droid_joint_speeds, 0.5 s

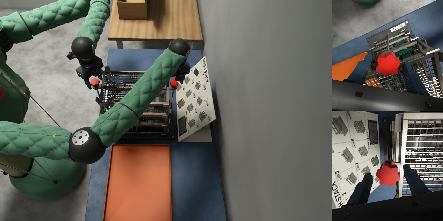R joints 102 19 -93 72 -80 94 133, 926 -4 357, 0 1 -100, -99 -17 0, 60. L joints 93 33 -75 126 -79 102 -125, 555 15 355, 1 0 -100, 64 77 0, 59. Torso joints 598. Base. Camera 784 -694 1221, 9 53 -85, 100 -8 5

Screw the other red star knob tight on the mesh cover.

[0.10, 0.03, 0.04, -0.03, 0.06, 0.12, -0.04, 0.45, 0.25, 0.07, -0.03, -0.05, 0.23, -0.02, -0.07, 0.46, 0.000, 0.000, 0.000, 0.000]
